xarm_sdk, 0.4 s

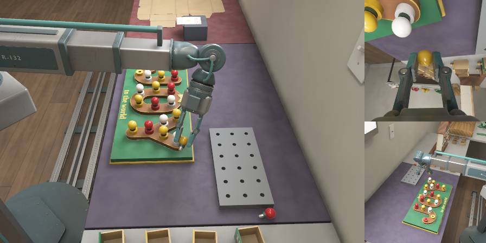R 359 -527 862, -54 -9 -83, 34 -93 -13, 24. Base. Camera -62 -899 1457, 54 49 -69, 67 -74 0
arm.set_servo_cartesian([359.5, -527.2, 862.3, -171.2, 32.4, 25.1])
arm.set_gripper_position(212)
base.move(0.0, 0.0, 0.0)

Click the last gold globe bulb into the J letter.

arm.set_servo_cartesian([407.8, -427.2, 888.0, -166.4, 15.4, 33.6])
arm.set_gripper_position(2)
base.move(0.1, 0.1, 0.0)
